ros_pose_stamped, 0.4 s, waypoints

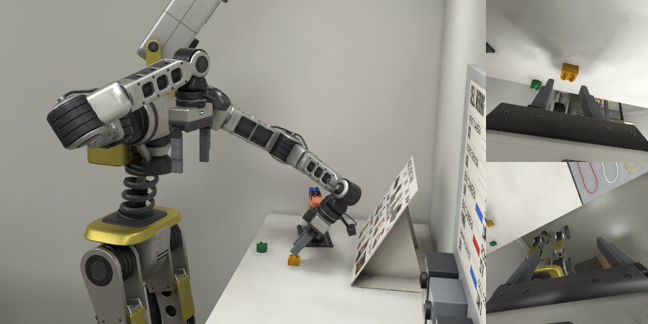R 270 -240 370, 0 0 -100, 0 -100 0, 110. L 357 211 51, -60 -13 -79, 22 -98 0, 50. Base. Camera 958 -1530 687, -39 89 -21, 91 41 1
right_pose: {position: {x: 0.2699, y: -0.2399, z: 0.3697}, orientation: {x: -1.000, y: 0.000, z: 0.000, w: 0.000}}
right_gripper: {position: 0.1100}
left_pose: {position: {x: 0.3566, y: 0.2112, z: 0.0506}, orientation: {x: 0.939, y: 0.104, z: -0.326, w: 0.035}}
left_gripper: {position: 0.0495}
base: {forward: 0.0000, left: 0.0000, turn_left: 0.000}

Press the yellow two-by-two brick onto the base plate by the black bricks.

right_pose: {position: {x: 0.2700, y: -0.2396, z: 0.3696}, orientation: {x: -1.000, y: 0.000, z: 0.000, w: 0.000}}
left_pose: {position: {x: 0.3556, y: 0.2110, z: 0.0317}, orientation: {x: 0.939, y: 0.104, z: -0.325, w: 0.035}}
